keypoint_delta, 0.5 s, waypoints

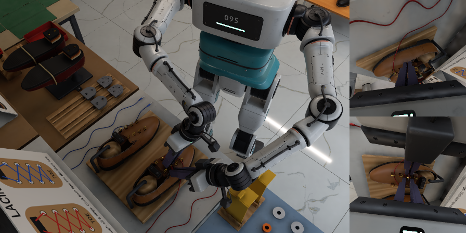R -62 953 479, -41 91 -10, -65 -36 -66, 15. L -43 974 449, -70 63 35, -65 -36 -67, 4. Base. Camera 1071, -4 82 57, 100 4 0

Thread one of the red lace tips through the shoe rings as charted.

R500500500490495490510506510 L500500500503502503497499497 B500500500
